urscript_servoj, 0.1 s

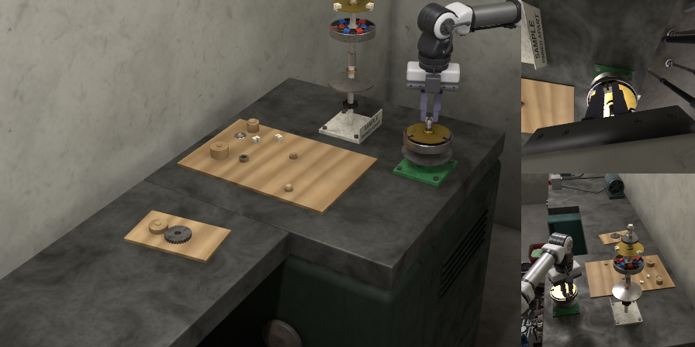R joints 98 98 -76 132 -74 95 126, 535 -176 975, 0 0 -100, -100 0 0, 15. Torso joints 617. Base. Camera 605 1519 1856, 16 -84 -52, -99 -17 -3
servoj([1.7094, 1.7170, -1.3203, 2.3031, -1.2971, 1.6596, 2.1983])
rq_move(220)
set_torso([0.617])
set_base([0.000, 0.000, 0.0000])

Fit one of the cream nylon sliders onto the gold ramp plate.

servoj([1.7074, 1.7125, -1.3345, 2.3063, -1.3098, 1.6541, 2.2006])
rq_move(233)
set_base([0.000, 0.000, 0.0001])
